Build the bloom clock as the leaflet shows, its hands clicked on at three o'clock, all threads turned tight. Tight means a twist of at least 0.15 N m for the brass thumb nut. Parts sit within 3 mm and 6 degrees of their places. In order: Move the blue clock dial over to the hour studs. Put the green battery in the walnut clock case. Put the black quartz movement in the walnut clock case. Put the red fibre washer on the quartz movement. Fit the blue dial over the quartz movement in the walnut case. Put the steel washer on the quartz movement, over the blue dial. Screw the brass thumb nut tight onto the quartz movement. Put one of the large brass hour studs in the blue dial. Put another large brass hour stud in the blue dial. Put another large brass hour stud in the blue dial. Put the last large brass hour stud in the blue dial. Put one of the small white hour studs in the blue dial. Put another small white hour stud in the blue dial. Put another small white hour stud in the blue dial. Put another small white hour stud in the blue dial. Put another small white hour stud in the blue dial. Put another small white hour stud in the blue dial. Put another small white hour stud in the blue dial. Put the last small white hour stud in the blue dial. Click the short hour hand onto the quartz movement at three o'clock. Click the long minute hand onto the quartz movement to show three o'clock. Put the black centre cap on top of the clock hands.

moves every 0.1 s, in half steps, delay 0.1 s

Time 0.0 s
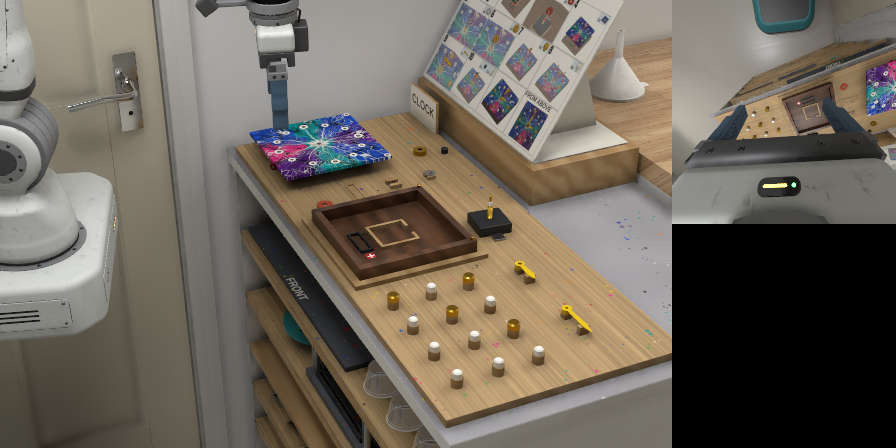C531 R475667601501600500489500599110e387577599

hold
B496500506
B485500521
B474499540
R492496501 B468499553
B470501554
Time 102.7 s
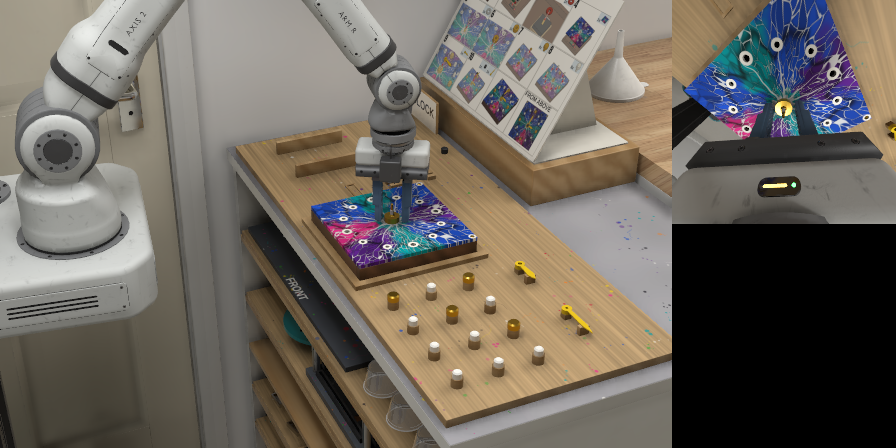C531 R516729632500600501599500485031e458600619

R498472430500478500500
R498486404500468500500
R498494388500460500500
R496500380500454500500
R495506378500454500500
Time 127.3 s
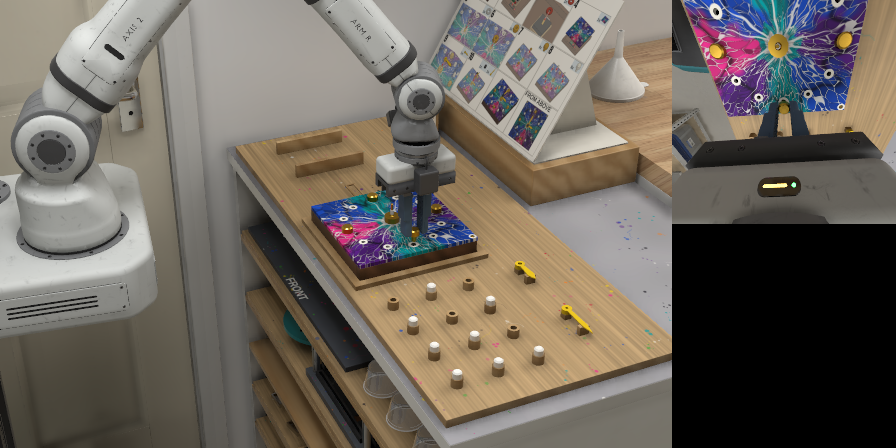C531 R524726615500600500592500539016e460600610

hold
R500500500
R500502500
R500506500
R500508500
R498510498
R498508498
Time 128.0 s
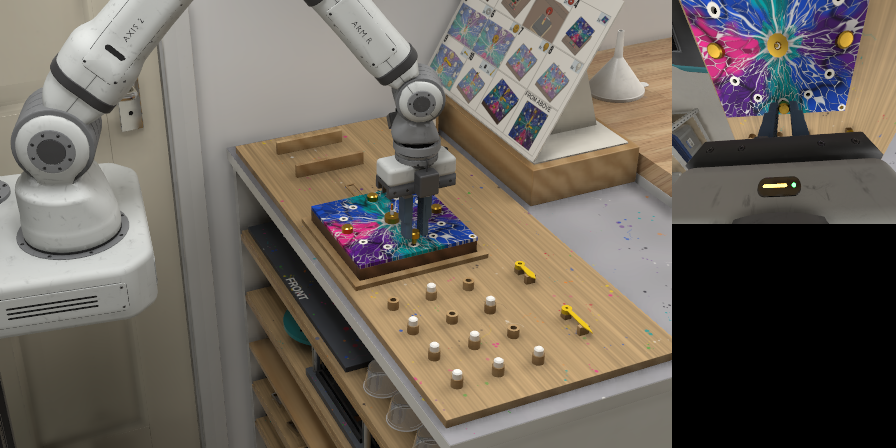C531 R524727615500600500592500539016e460601610

R500508500
R500508500
R500510500
R500508500
R500508500
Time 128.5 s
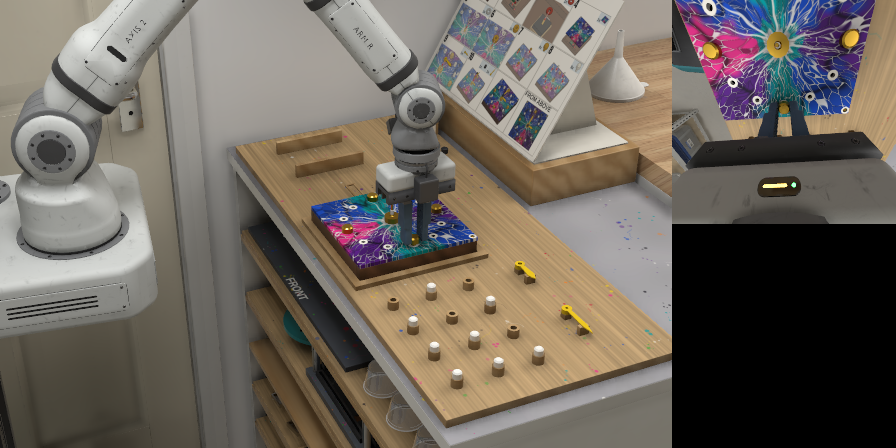C531 R524730614500600500592500539016e462602610

hold
hold
R500502500500500500510
hold
hold
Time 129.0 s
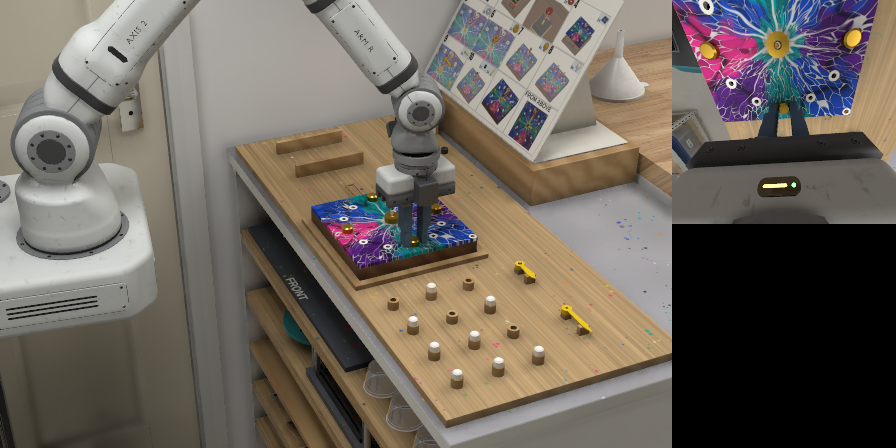C531 R524731614500600500592500539020e462602610

hold
R500494498
R499480488
R498468472
R495470442
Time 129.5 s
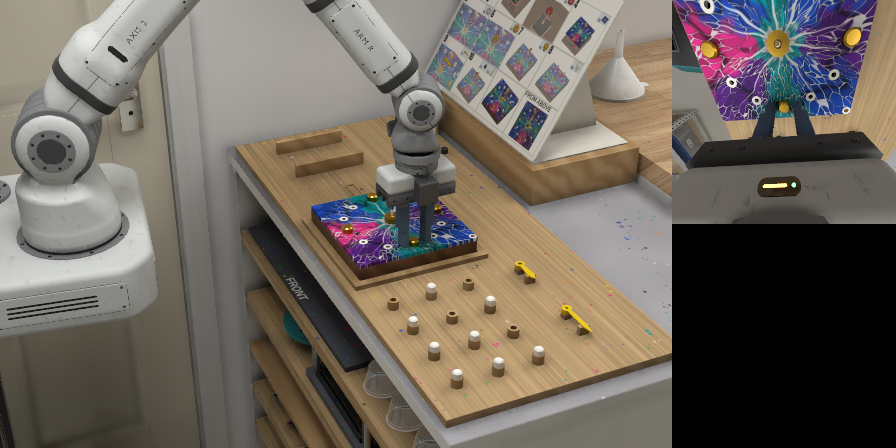C531 R524729614500600500592500539026e461602610

R493480414
R492492390
R492496380
R491500378
R492508384
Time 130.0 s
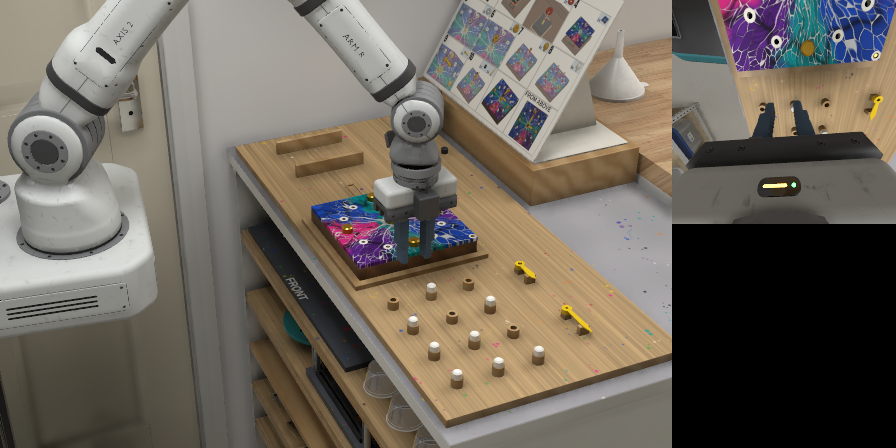C531 R523725591500600500592500539026e458599598

R494530404
R496548430
R499552462
R499542486
R500524498
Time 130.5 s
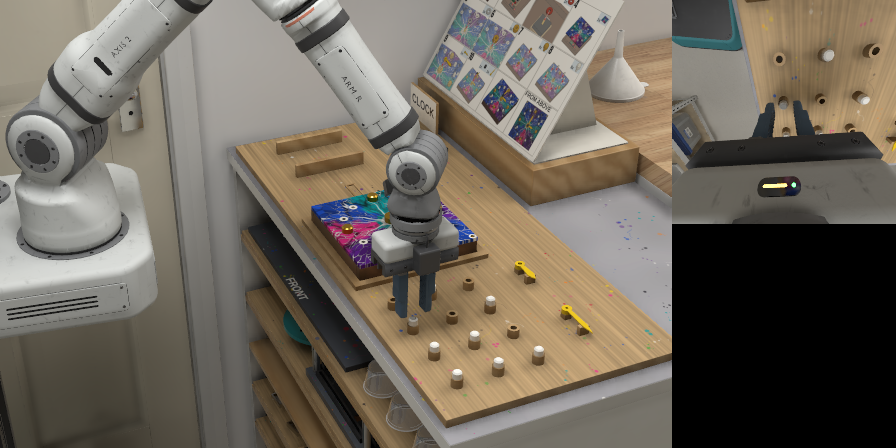C531 R521733569500600500592500539026e462604586

hold
R500500500
hold
hold
R500500500500500500474
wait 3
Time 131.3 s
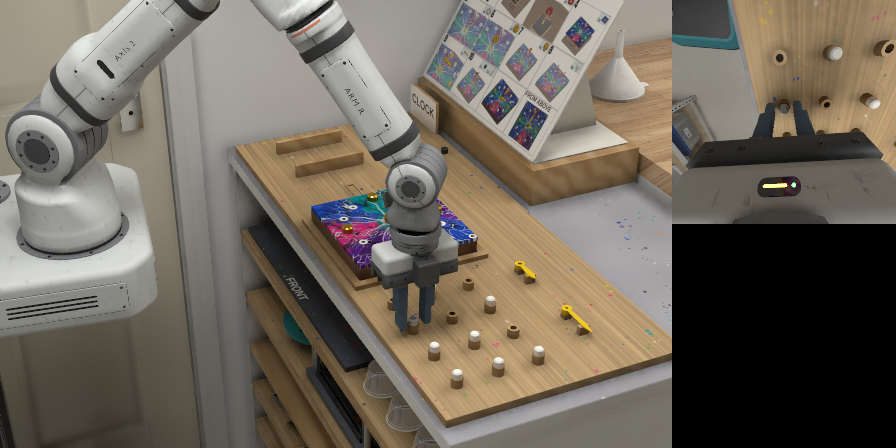C531 R521736569500600500592500539026e463606586

hold
hold
R500498500
R500484500
R498462502
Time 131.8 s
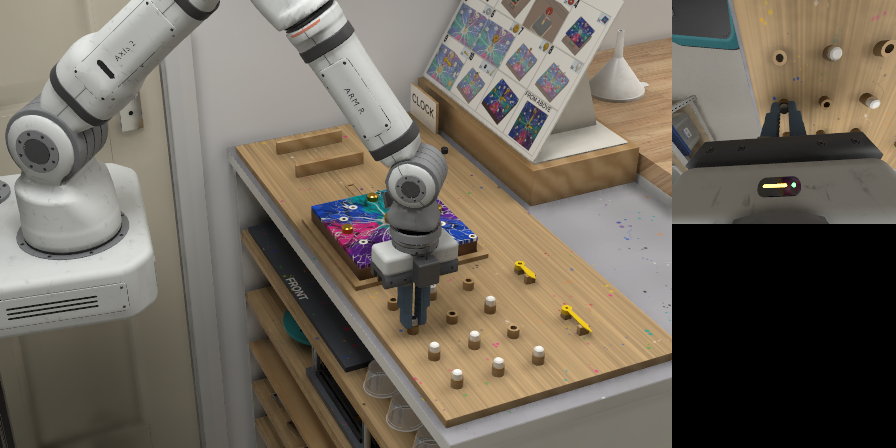C531 R521736569500600500592500539012e463606586

R494444523
R485440554
R477454586
R469478611
R467494623
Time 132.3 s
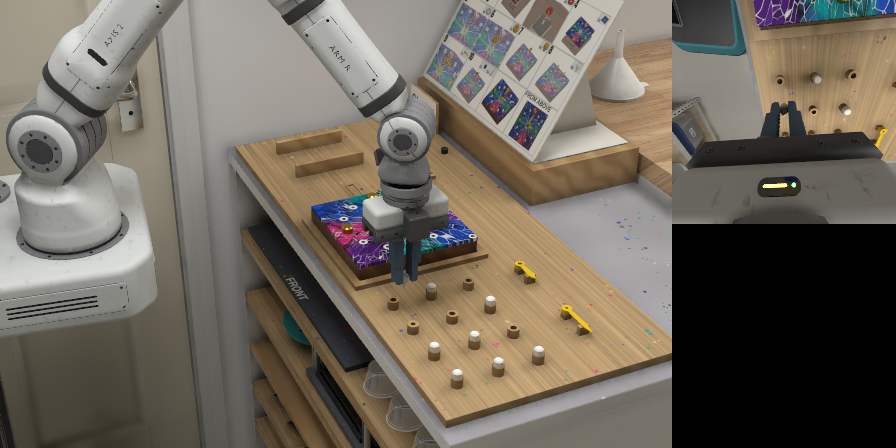C531 R518724582500600500592500539012e456598593

R467500625
R467500625
R467500625
R467500625
R467500625
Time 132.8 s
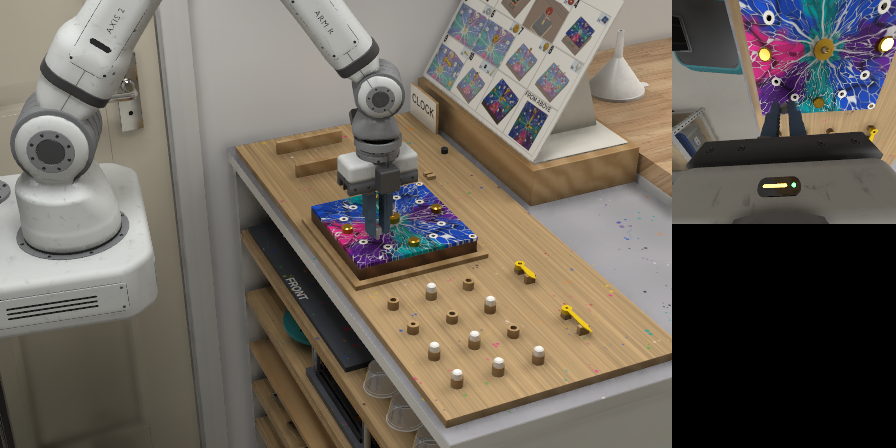C531 R509723614500600500592500539012e450593608

R468502619
R473506611
R478512588
R485518563
R491516535
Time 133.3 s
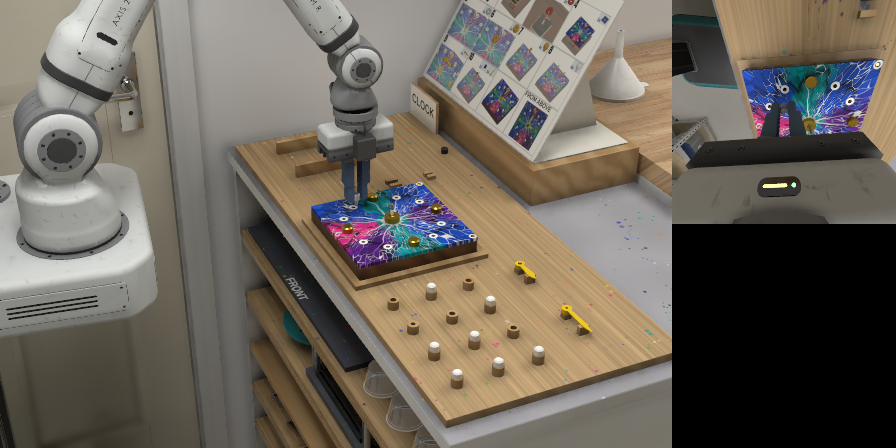C531 R502725642500600500592500539012e447593622

R497508514500500500500
hold
hold
R500500500
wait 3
R500502500
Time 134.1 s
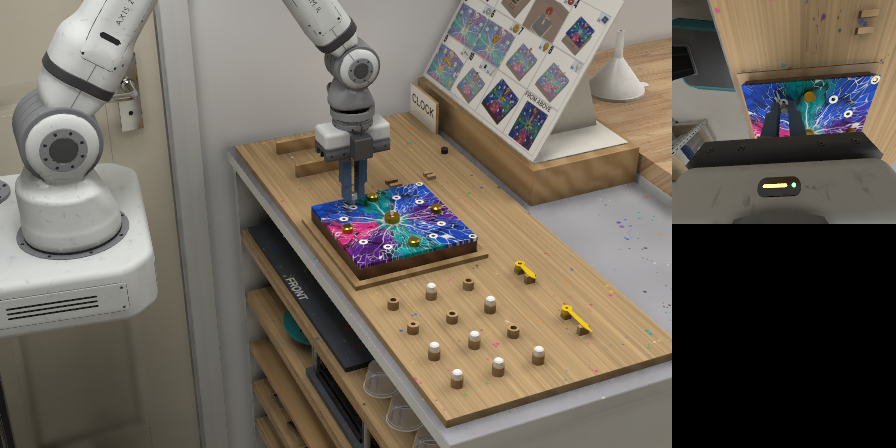C531 R501727645500600500592500539012e448594625

R500506500
R500508500
R500510500
R500512500
R500512500
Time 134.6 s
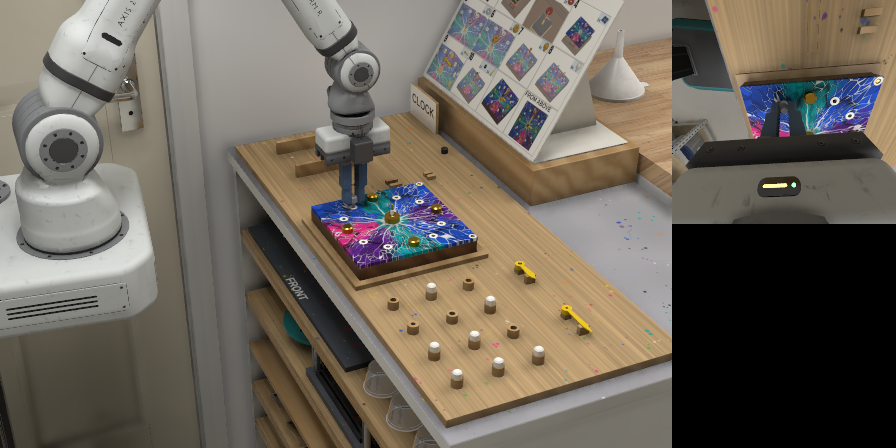C531 R501729645500600500592500539012e449595626

R500512500
R500510500
hold
hold
R500500500500500500513
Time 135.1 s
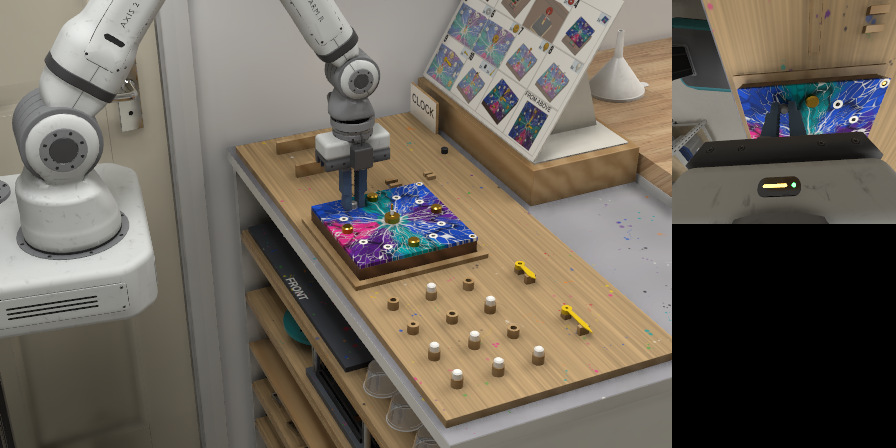C531 R501731645500600500592500539012e451596626

hold
hold
hold
R500498500
R500484500
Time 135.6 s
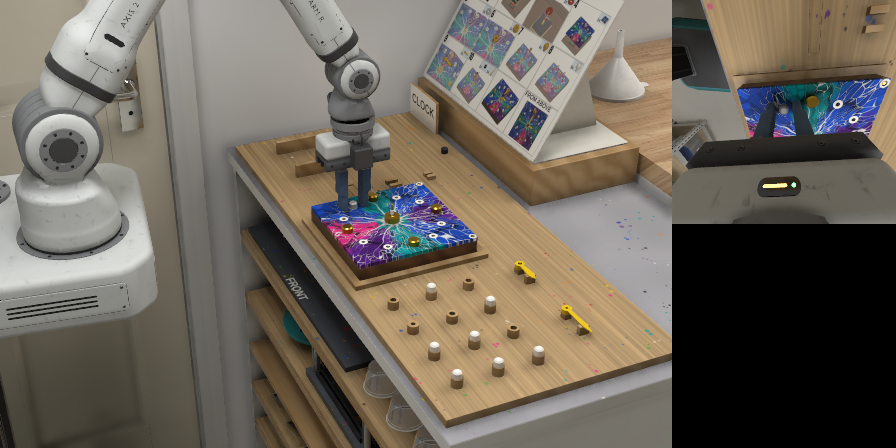C531 R501731645500600500592500539025e451596626

R502460498
R510442479
R526438450
R543454418
R553478395
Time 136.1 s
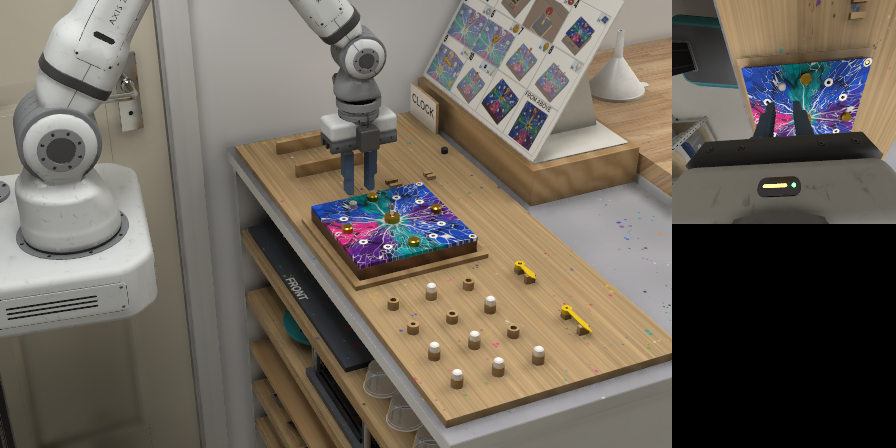C531 R505720638500600500592500539025e446592622

R558496385
R560504380
R560516382
R558532387
R551552399500500500500
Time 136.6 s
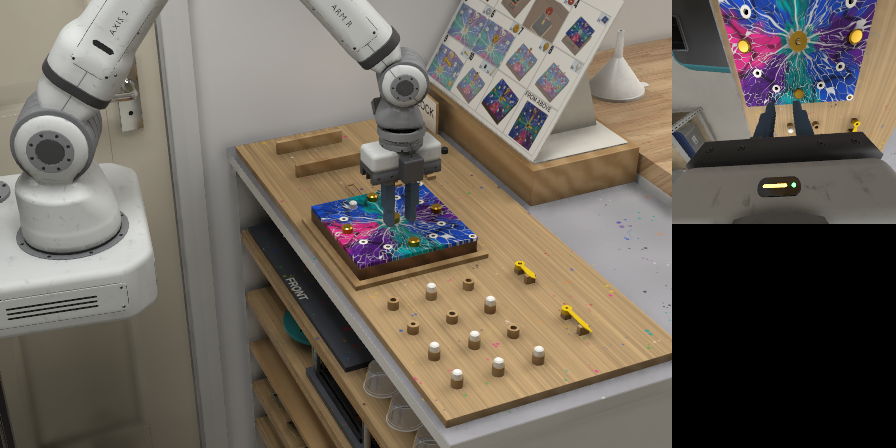C531 R520720608500600500592500539025e452595608

R543568416
R531568439
R522554458
R512532477
R505514490
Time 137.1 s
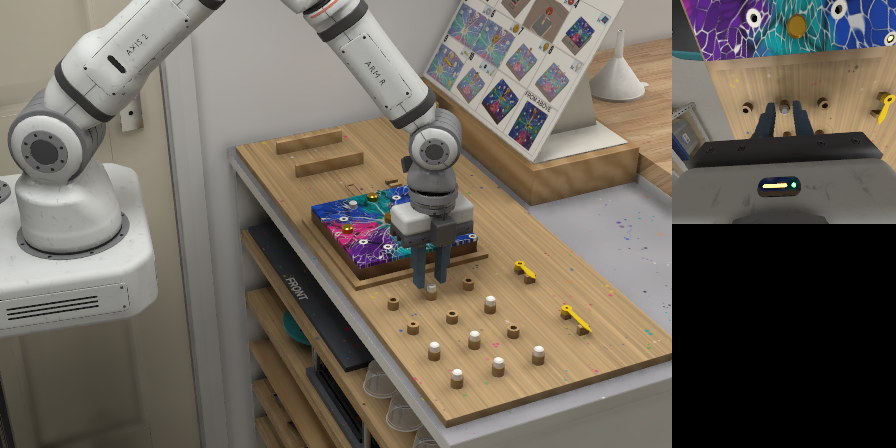C531 R529735591499600500592500539025e466607598

hold
hold
hold
R498500502500500500475
hold
hold
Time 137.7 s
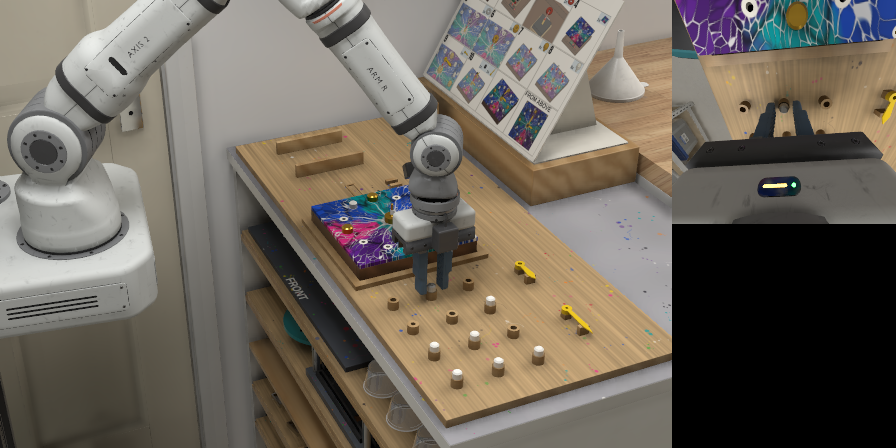C531 R529736590500600500592500539022e467608597

R500498500
hold
hold
R500494500
R500472500
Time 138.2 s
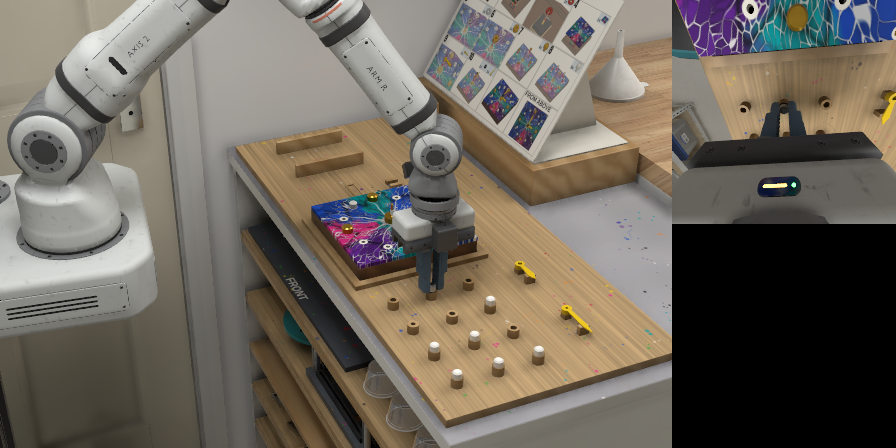C531 R529736590500600500592500539012e467608597

R498448504
R494426527
R491422557
R486446594
R480480620
